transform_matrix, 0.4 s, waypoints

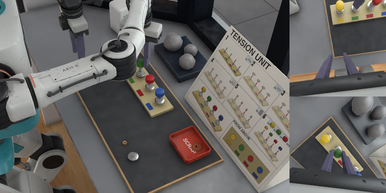R 500 82 96, 0 1 -100, 77 -63 -1, 29. L 304 160 124, 0 0 -100, 14 -99 0, 42. Base. Camera 164 -927 1066, 22 64 -73, 95 -32 1
right matrix: 0.634 0.774 -0.003 0.500 0.774 -0.634 0.007 0.082 0.003 -0.007 -1.000 0.096; gripper: 0.029
left matrix: 0.990 0.143 0.004 0.304 0.143 -0.990 0.000 0.160 0.004 0.000 -1.000 0.124; gripper: 0.042
base: 0.000 0.000 0.000

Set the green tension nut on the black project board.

right matrix: 0.881 0.474 -0.002 0.445 0.474 -0.881 0.003 -0.041 -0.001 -0.004 -1.000 0.109; gripper: 0.025
left matrix: 0.990 0.143 0.004 0.390 0.143 -0.990 0.000 0.126 0.004 0.000 -1.000 0.116
